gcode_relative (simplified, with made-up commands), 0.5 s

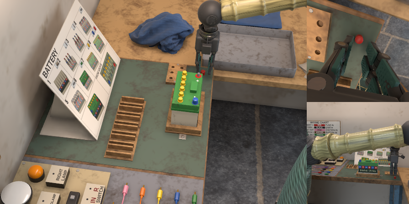R 661 -473 52, 0 0 -100, -91 -42 0, 27. Camera 124 715 1133, 38 -60 -70, -83 -55 2

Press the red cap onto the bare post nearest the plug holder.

G91 G1 X1.8 Y-0.7 Z-25.9 A0.0 B0.0 C0.0 S27.2
